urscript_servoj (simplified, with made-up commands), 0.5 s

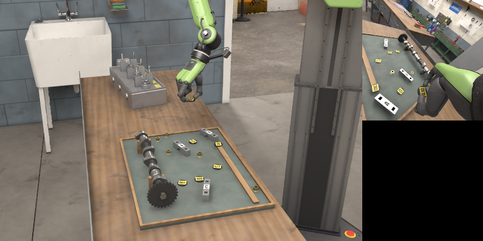R joints -54 82 114 -42 107, 315 -461 1000, 0 0 -100, 86 -52 0, 13, tips 18 27 107, 17 65 108, 6 45 63, -10 42 56. Torso joints 917. Base. Camera 1603 -112 1562, -87 -26 -43, -28 96 -1
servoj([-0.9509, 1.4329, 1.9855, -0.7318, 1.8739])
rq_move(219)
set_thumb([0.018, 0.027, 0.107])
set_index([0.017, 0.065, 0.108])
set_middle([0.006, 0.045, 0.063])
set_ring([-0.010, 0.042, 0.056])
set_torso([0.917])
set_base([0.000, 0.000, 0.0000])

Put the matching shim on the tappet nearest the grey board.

servoj([-0.9937, 1.5280, 1.8265, -0.6301, 1.8471])
rq_move(255)
set_thumb([0.017, 0.031, 0.104])
set_index([0.019, 0.058, 0.105])
set_base([0.000, 0.000, -0.0003])
